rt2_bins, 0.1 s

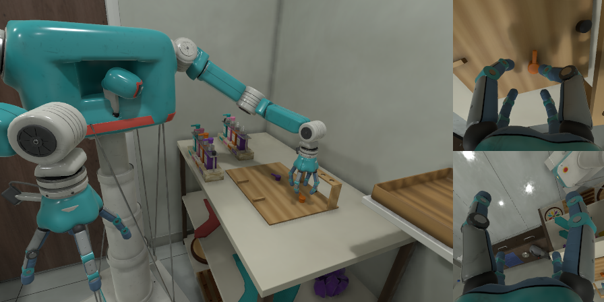R 486 -202 214, 0 0 -100, 0 100 0, 126, tips 0 -73 123, 72 0 123, 0 72 123, -72 0 123. L 474 505 75, 0 -1 -100, -12 99 -1, 51, tips 0 29 123, 37 0 127, 0 -35 127, -39 0 128. Base. Camera 867 -232 542, -68 62 -40, 66 75 4

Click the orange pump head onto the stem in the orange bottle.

0 128 128 128 128 128 128 0 128 128 128 128 128 128 128 128 128 128 128 128 128 129 125 128 128 127 159 128 128 128 127 128 128 128 128 128 129 128 128 128 128 128
